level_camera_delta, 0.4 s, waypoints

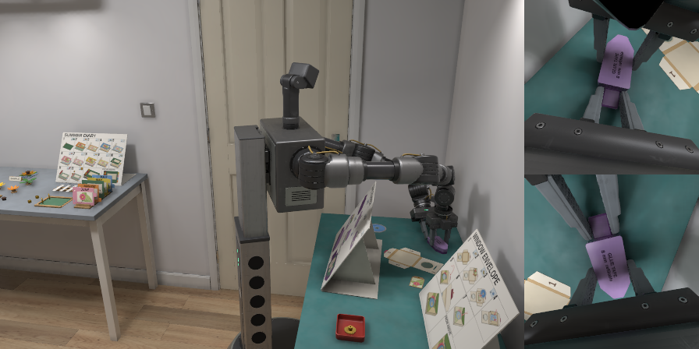R 689 916 1609, 0 100 0, 99 0 11, 49. L 680 925 1676, 9 71 -70, -99 0 -12, 27. Base. Camera 942, -1 35 94, 100 3 0

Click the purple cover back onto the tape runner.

R500514500500500500490 L500500500500500500473 B500500500
